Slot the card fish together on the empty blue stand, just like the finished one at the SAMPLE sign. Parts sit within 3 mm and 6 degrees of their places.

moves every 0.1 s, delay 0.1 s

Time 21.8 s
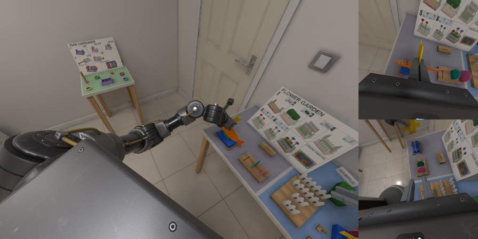C549 R626624274464566566588500548020e647574166 L574645364566565537548500412002e468626327

L499523500
L500523500e495506494
L500523500e496506493
L500522499e497505494
L499518500e497503496
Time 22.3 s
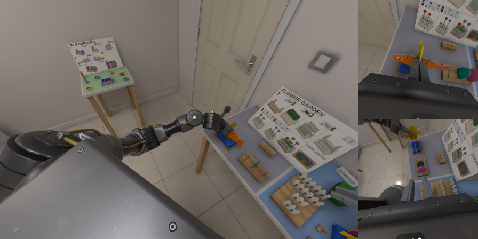C549 R626624274464566566588500548020e647574166 L574657364566565536548500412002e465629325

L499514500e498503497
L500511499
L500509499
hold
L500501500
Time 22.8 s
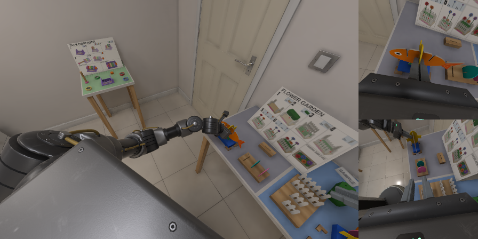C549 R626624274464566566588500548020e647574166 L574664364566565537548500412002e464630323

hold
hold
L500501500499501501512
hold
L500501500500500500500
hold
